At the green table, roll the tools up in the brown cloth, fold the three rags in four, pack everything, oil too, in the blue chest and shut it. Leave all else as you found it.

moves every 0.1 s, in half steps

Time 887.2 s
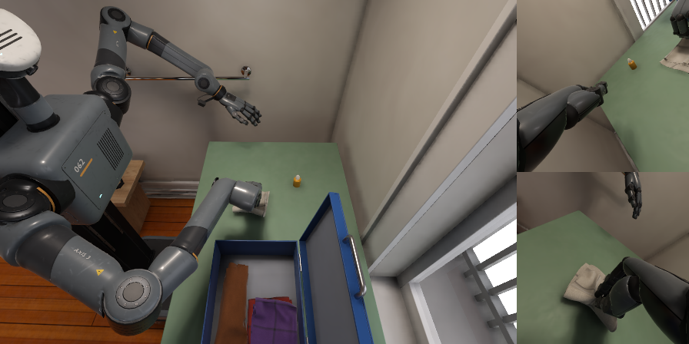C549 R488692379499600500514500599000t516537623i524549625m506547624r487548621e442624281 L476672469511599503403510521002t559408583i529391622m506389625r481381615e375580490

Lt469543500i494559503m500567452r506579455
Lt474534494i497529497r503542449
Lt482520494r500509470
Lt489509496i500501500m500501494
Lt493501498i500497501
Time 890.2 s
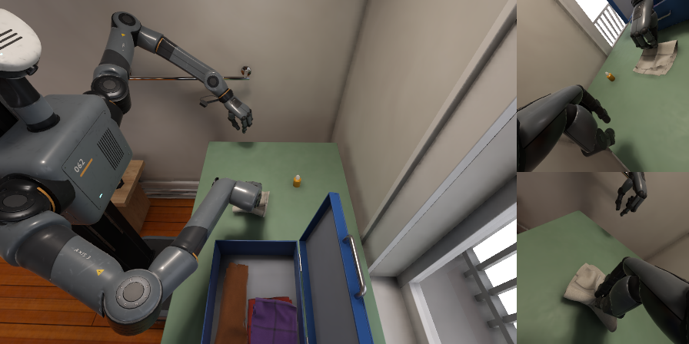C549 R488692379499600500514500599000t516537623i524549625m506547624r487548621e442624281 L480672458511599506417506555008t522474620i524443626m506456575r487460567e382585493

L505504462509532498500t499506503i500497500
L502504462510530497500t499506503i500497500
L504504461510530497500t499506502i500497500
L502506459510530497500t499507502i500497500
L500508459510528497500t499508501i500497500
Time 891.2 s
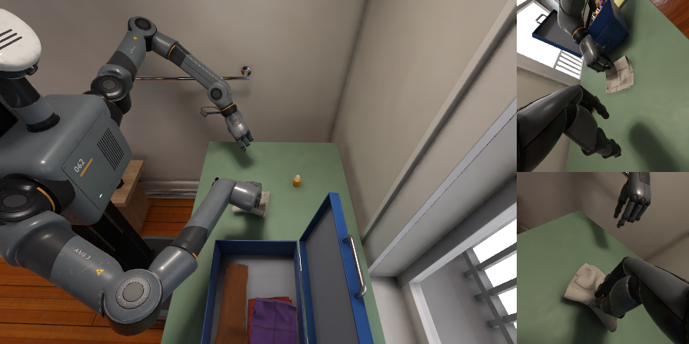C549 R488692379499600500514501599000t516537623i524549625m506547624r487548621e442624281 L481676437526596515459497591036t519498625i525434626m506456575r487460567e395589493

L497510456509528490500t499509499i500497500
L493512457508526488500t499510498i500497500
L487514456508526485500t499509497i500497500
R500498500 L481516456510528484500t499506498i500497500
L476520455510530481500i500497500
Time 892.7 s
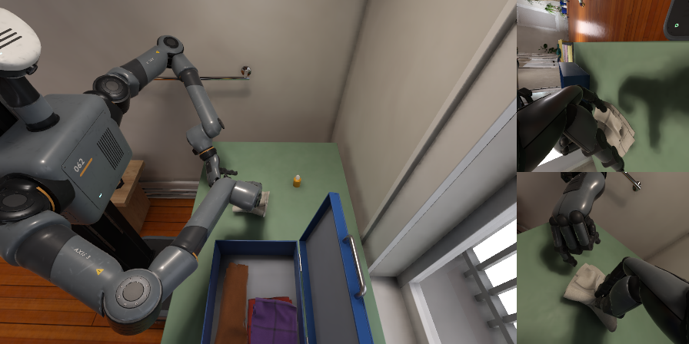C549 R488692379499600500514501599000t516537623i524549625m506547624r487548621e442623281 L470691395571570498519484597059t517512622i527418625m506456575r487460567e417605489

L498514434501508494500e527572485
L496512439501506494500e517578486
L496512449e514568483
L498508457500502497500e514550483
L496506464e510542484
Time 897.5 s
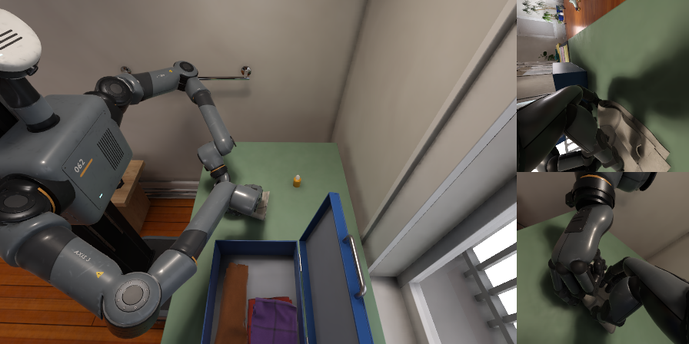C549 R488694377500600500514500599036t517520624i526573625m506573625r485573621e442625280 L481698381574567494524482596059t517512622i527418625m506456575r487460567e426624482

R500496500
R500492497
R501492494
R499494493
R501496492
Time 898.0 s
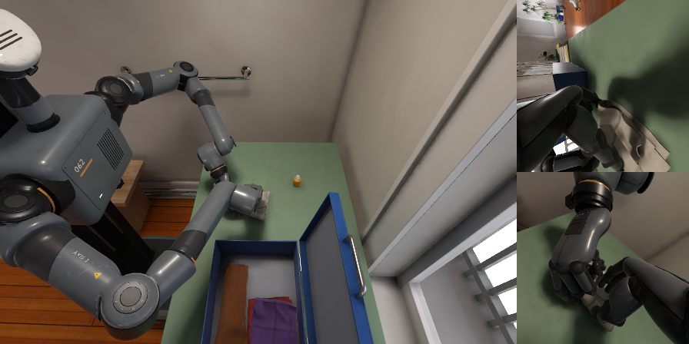C549 R488693377500600500514500599036t517520624i526573625m506573625r485573621e441624279 L481698381574567494524482596059t517512622i527418625m506456575r487460567e426624482

R501500492
R501502492
R501502492
R500500490
R500502490
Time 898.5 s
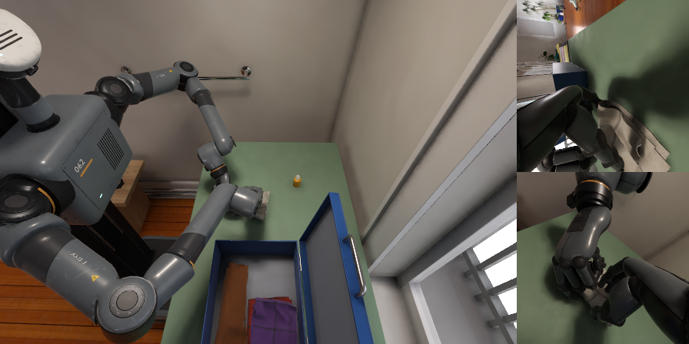C549 R489693374500600500514500599036t517520624i526573625m506573625r485573621e440624277 L481698381574567494524482596059t517512622i527418625m506456575r487460567e426624482

R500502490
R501502492
R501502494
hold
hold
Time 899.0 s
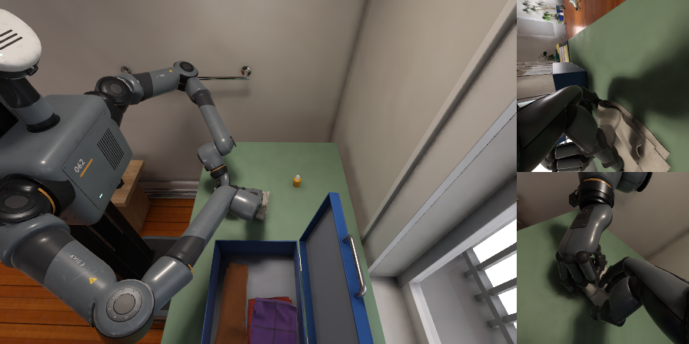C549 R489694372500600500514500599036t517520624i526573625m506573625r485573621e440624276 L481698381574567494524482596059t517512622i527418625m506456575r487460567e426624482

hold
R500502500t500498500i500503500m500503500r500502500
R500506500
R498512501i500502500m500502500
R500514503e501502504
R501514502e502502506
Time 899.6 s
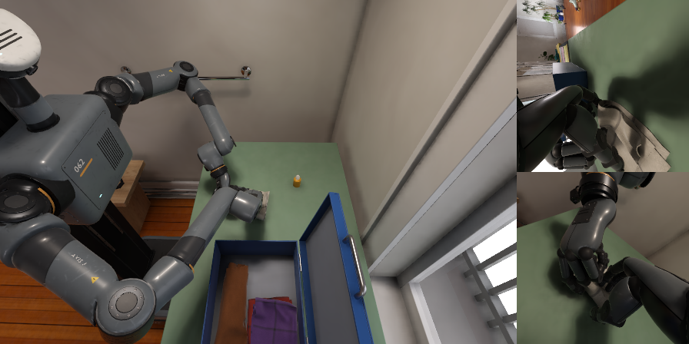C549 R489696373500600500514500599041t517518624i526576625m506576625r485575621e440625277 L481698381574567494524482596059t517512622i527418625m506456575r487460567e426623482

R501514502e501504504
R500512503e500508503
R501508502e501502502
R500504500
hold
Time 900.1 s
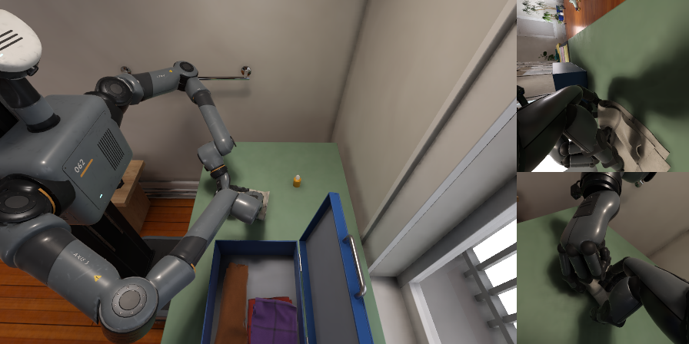C549 R489698373500600500514500599041t517518624i526576625m506576625r485575621e440626278 L481698381574567494524482596059t517512622i527418625m506456575r487460567e426624482

R500500500
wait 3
R500502500
R500510500
R500516500
R500516500
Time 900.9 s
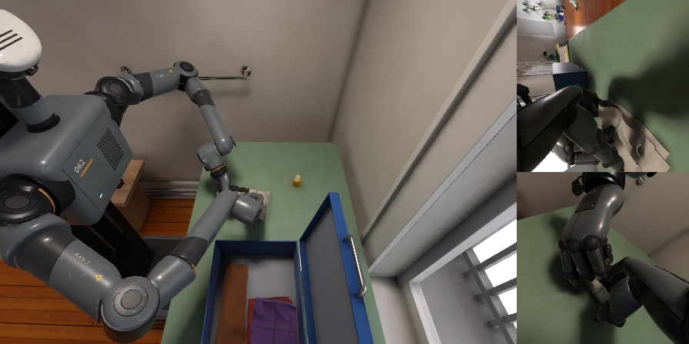C549 R489701373500600500514500599041t517518624i526576625m506576625r485575621e440627278 L481698381574567494524482596059t517512622i527418625m506456575r487460567e426624482

R500516500
R500516500
R499516498
R499512498
R500510497m500502501
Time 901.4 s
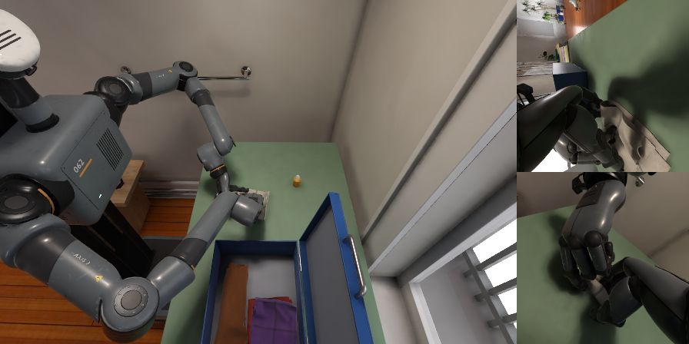C549 R489702373500600502514498599039t517518624i526574624m506574624r485575621e440628279 L481698381574567494524482596059t517512622i527418625m506456575r487460567e426624482

Ri500502501
R499508498497500500500
Rm500503501
R499508498i500502500
Ri500503500
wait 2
R500508500t500505500i500496500m500496500r500495500
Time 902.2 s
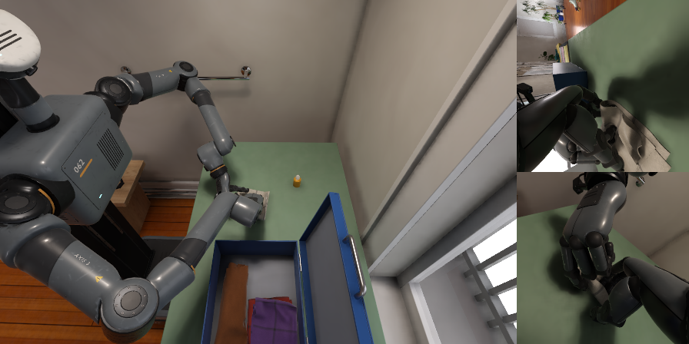C549 R489701373501600501514498599040t517518624i526575624m506575624r485575621e440628278 L481698381574567494524482596059t517512622i527418625m506456575r487460567e426624482

R500506503
R501506504t500505500i500496500m500495500r500495500
R500506503t500504500i500496500m500495500r500495500
R500506503t500504500i500496500m500496500r500495500
R500506503t500504500i500496500m500496500r500495500
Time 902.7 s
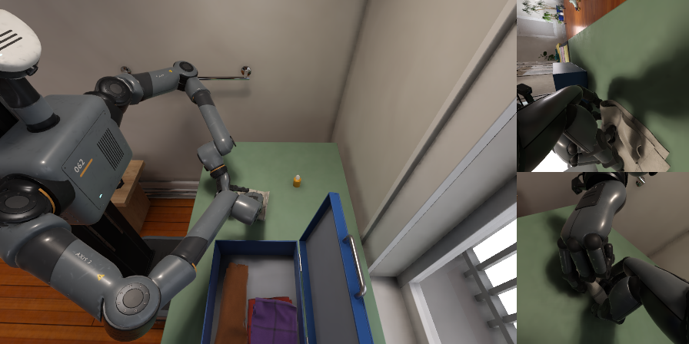C549 R489701375501600501514499599027t517525624i526569624m506569624r486567621e440628279 L481698381574567494523482596059t517512622i527418625m506456575r487460567e426624482

R501506504t500504500i500496500m500496500r500495500
Rt500504500i500496501m500496501r500495500
R501506502t500505500m500496501r500495500
R501508502t500505500i500496500m500495500r500495500
R501508504t500505500i499494500m500494500r500495500
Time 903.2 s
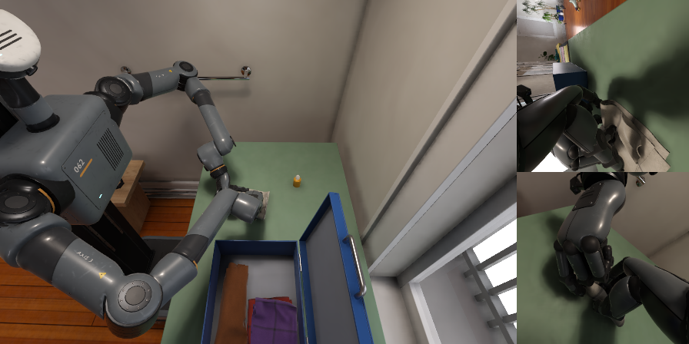C549 R489701376501600501514499599015t517532624i525563625m506562625r486560621e441628281 L481698381574567494523482596059t517512622i527418625m506456575r487460567e426624482

Rt500505500i499494500m500495500r500495500
R501506502t500505500i500495500m500495500r500495500
R501508502t500505500i499494500m500495500r500495500
R501508502t500506500i499494500m500495500r500495500
Rt500508499i499493499m500494499r500495500
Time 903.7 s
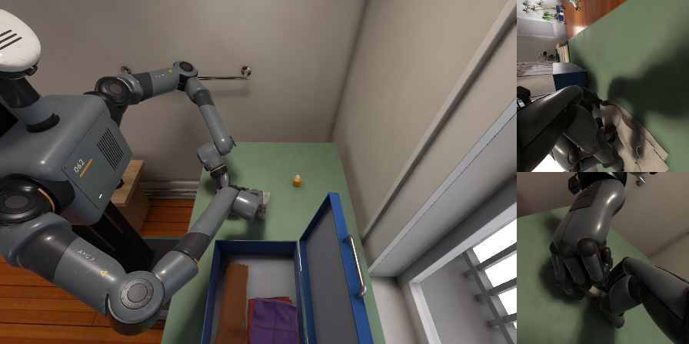C549 R489701377501600501514499599004t517535625i524556626m506556625r487552621e442628282 L481698381574567494524482596059t517512622i527418625m506456575r487460567e426624482

R502508499t500503498i499492498m500494499r500496500
Rt500503498i500496499m500493499
R499506498t501511497i500495498m500498498
Rt502519495i499493497m500498498
Rt502525492i499489495m500496497
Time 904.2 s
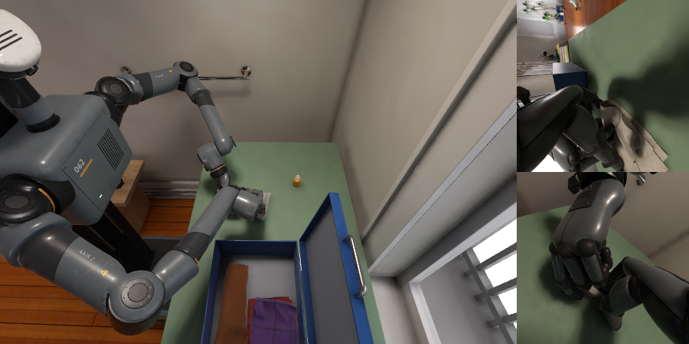C549 R490701377501600501514499599001t516535625i524553625m506553625r487548621e442628282 L481698381574567494524482596059t517512622i527418625m506456575r487460567e426624482

R499506498t503525491i499488495
hold
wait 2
R500504500500500503500 L499500498
L495500497
L488500495
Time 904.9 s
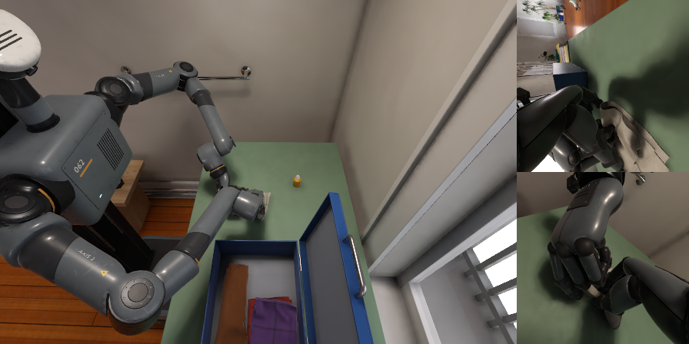C549 R490701377500600500514500599000t516537624i524553625m506554625r487548621e442628282 L480698381574567494524482596059t517512622i527418625m506456575r487460567e426624482

R498502501498500501500 L484498493
L478494492
L473494496498500501500
L470492504
L465490511498498504500
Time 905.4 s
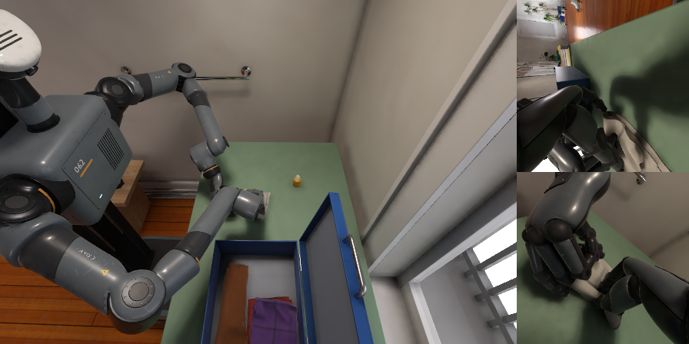C549 R490701377500600500514500599000t516537624i524553625m506554625r487548621e442628282 L474696380574567494524483596059t517512622i527418625m506456575r487460567e422625484

L471490511e485484513
L487494506500498503500
R500504500 L498498501
hold
R500500500
hold
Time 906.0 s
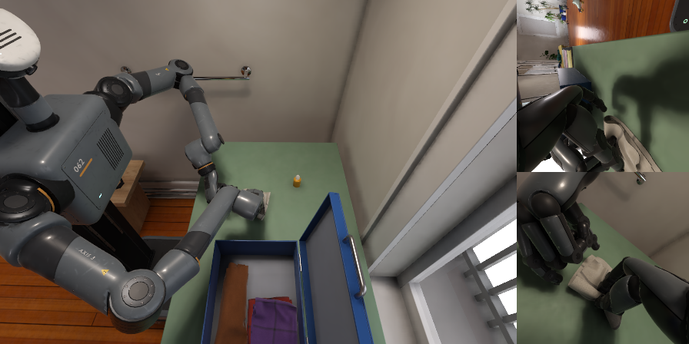C549 R490701377499600500514500599000t516537624i524553625m506554625r487548621e442628282 L470695382572569494523484596059t517512622i527418625m506456575r487460567e420623485

hold
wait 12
L497498503
L495496507
L492494512500498503500
L489492515500496503500
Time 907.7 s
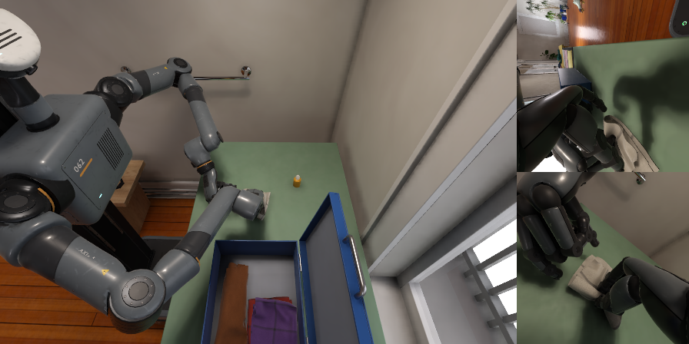C549 R490701377499600500514500599000t516537624i524553625m506554625r487548621e442628282 L469694383572570495522484596059t517512622i527418625m506456575r487460567e419622486

R500498500 L485490520498496504500
R500496500 L485488526499496506500
R501492502 L489488527499494506500
R500486503 L495488525499494506500
R501480504 L499490527498494507500
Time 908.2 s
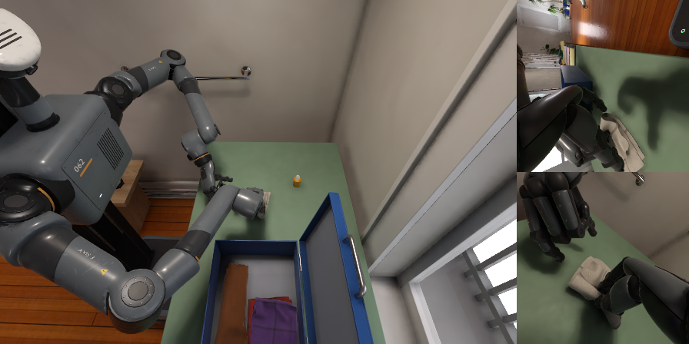C549 R490699378499600500514500599000t516537624i524553625m506554625r487548621e442627282 L466691390568573498518486597059t517512622i527418625m506456575r487460567e414616490

R501476504502498499500 L501488530498494507500
R501474504 L501488530498494507500
R499474506499498498500 L500488528498494504500
R501472507 L501488530498494504500
R501472507500498500500 L501490530498492507500
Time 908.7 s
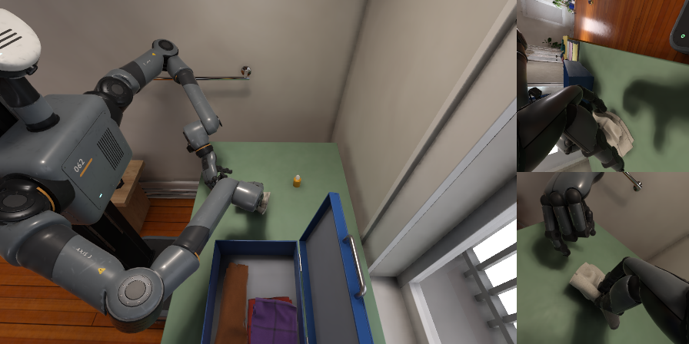C549 R490692379500600500512500599000t516537624i524553625m506554625r487548621e443624282 L466688398564577500513489599059t517512622i527418625m506456575r487460567e409608492

R502472509 L503490532496492508500e483466504
R502474509500498500500 L503490532498492507500e483464504
R500474510500498500500 L503488532498492507500e478470505
R502474512500498500500 L501490530498492507500
R502472512500498500500 L501492530498494507500
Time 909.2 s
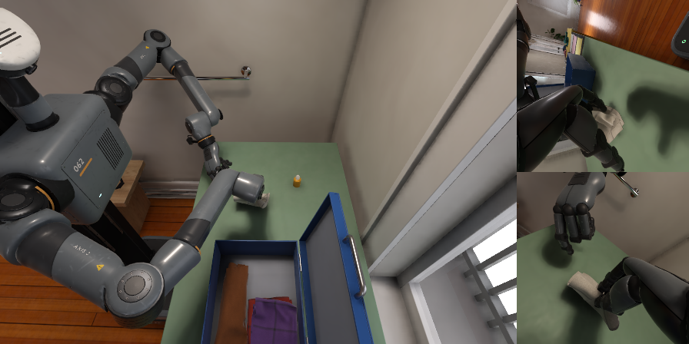C549 R490685382500600500511500599000t516537624i524553625m506554625r487548621e444621283 L466685407559581503506492599059t517512622i527418625m506456575r487460567e403600494

R500474510500496500500 L502494524498494507500
R501474507 L501496517
R501474504500498500500 L502496512498496501500
R501472502500498500500
R500472500 L500500500500500500500
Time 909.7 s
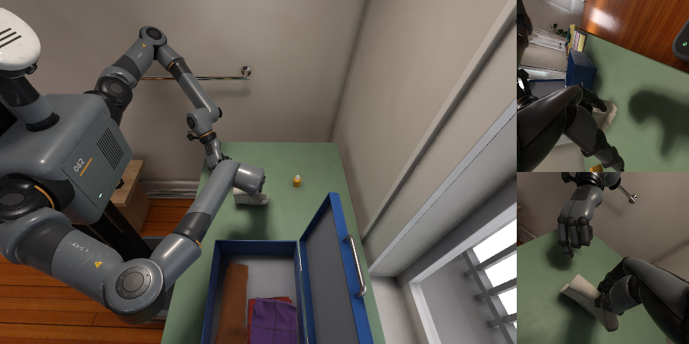C549 R491677383501600500508500600000t516537624i524553625m506554625r487548621e445618284 L467684410556583504503493600059t517512622i527418625m506456575r487460567e400597494

R500472500500498500500
R500472500500496500500 L500500500
R500472500e504482502
R500476500501498502500
R499480498
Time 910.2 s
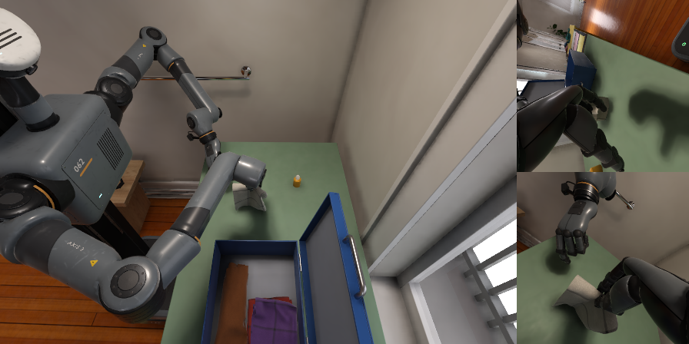C549 R491671383500600500506500600000t516537624i524553625m506554625r487548621e445615284 L467685410556583504504493600059t517512622i527418625m506456575r487460567e400597494

R500484497500498500500
R500488500
R500492500
hold
R500498500
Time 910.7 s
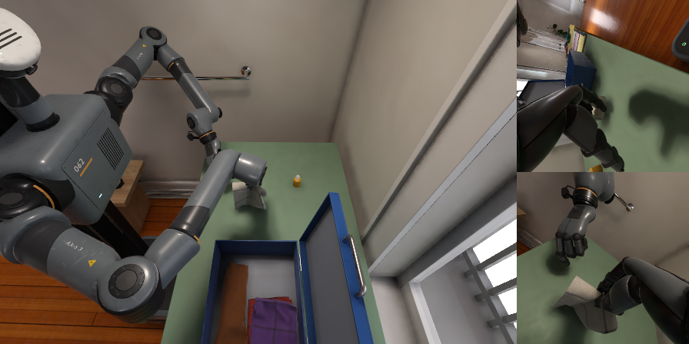C549 R491668383500600500505500600000t516537624i524553625m506554625r487548621e445614283 L467685410556583504504493600059t517512622i527418625m506456575r487460567e400597494

hold
hold
hold
hold
hold
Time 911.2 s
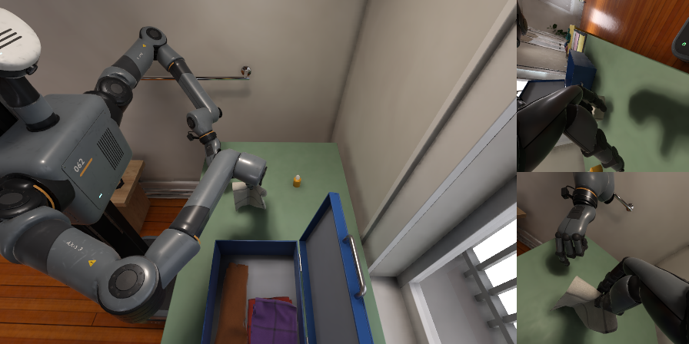C549 R491668383500600500505500600000t516537624i524553625m506554625r487548621e445614283 L467685410556583504504493600059t517512622i527418625m506456575r487460567e400597494

hold
hold
hold
hold
hold
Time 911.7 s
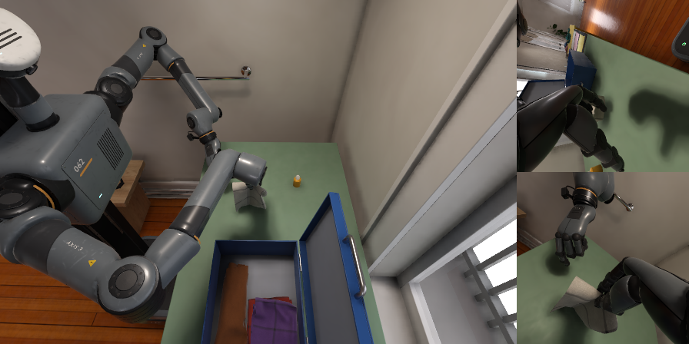C549 R491668383500600500505500600000t516537624i524553625m506554625r487548621e445614283 L467685410556583504504493600059t517512622i527418625m506456575r487460567e400597494

hold
hold
hold
hold
hold
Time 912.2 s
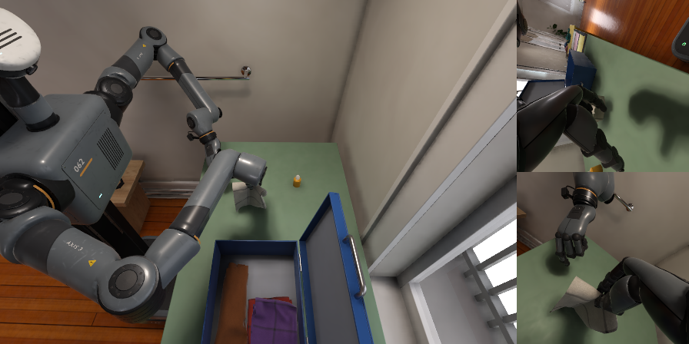C549 R491668383500600500505500600000t516537624i524553625m506554625r487548621e445614283 L467685410556583504504493600059t517512622i527418625m506456575r487460567e400597494

hold
hold
hold
hold
Li500499500m500500501
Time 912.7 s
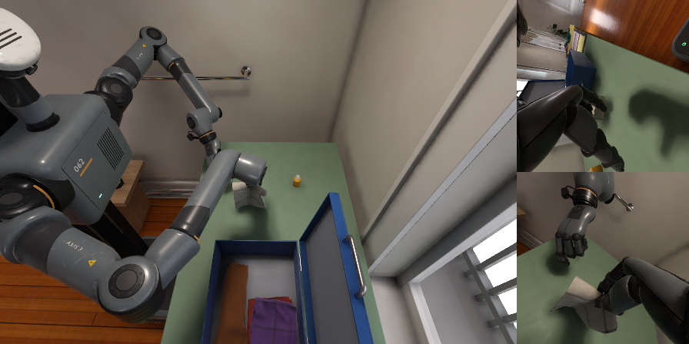C549 R491668383500600500505500600000t516537624i524553625m506554625r487548621e445614283 L467685410556583504504493600059t517512622i527418625m506456575r487460567e400597494

Li501494501m500500510r500501503
Li501488501m500488532r500500521
Li502482499m500459545r499476547
Li502484498m500446536r496442548
Li501489498m500453516r495441529
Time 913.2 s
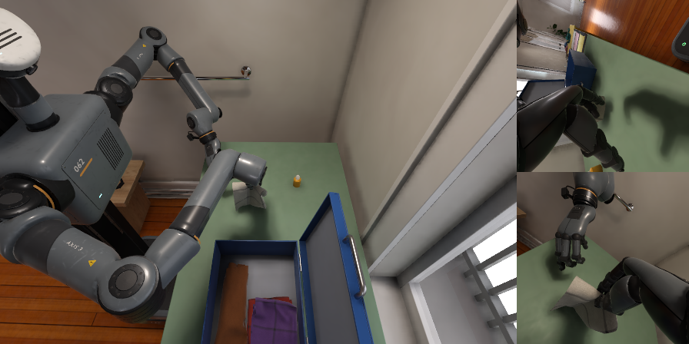C549 R491668383500600500505500600000t516537624i524553625m506554625r487548621e445614283 L467685410556583504504493600092t517512622i529396624m506411625r485423621e400597494

Lm500474502r496459506
Lt500501500m500488499r498482498
Lr499492499
hold
R500498500 Lt500495502i500505501m500506500r500506500
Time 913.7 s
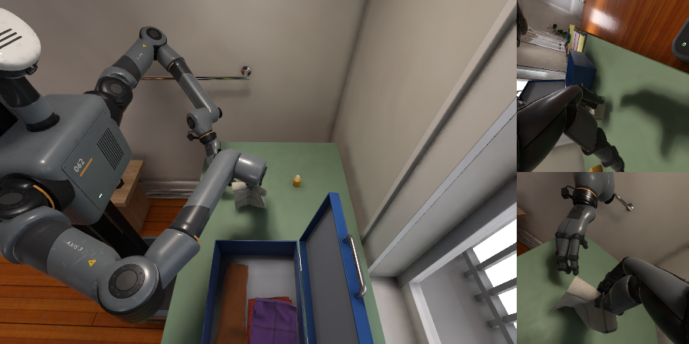C549 R491668383500600500505500600000t516537624i524553625m506554625r487548621e445614283 L467685410556583504504493600096t517513622i529396624m506393624r482394621e400597494

R500496500 Lt500490502i499511501m500512500r501511500
R500492497 Lt500488501i499510500m500512500r501511500
R499488496 Lt500488500i499507499m500512500r501511500
R499482496 Lt500489500i499507499m500511500r501511500
R501478494500498500500 Lt500497500i500501500m500502500r501507500
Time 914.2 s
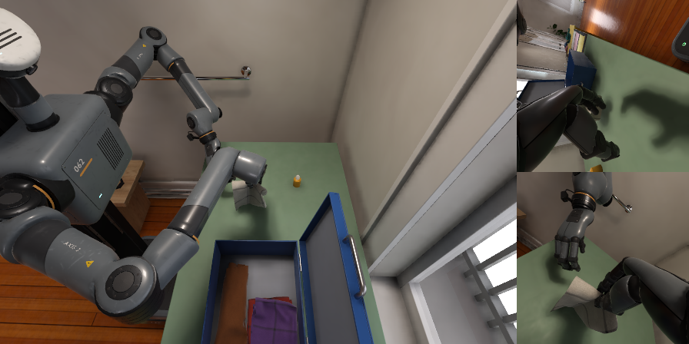C549 R491665382500600500505500600000t516537624i524553625m506554625r487548621e445613283 L467685410556583504504493600067t517495624i527411625m506412624r484413621e400597494

R501474492 Lt500492500i500505500m500503500r500504500
R501470489 Lt500496500m500503500
R501464486 Lt500496500i500502500m500502500
R500462482498498501500 Lt499500500i500501500m500501500
R502460480 L500498500i500501500m500501500
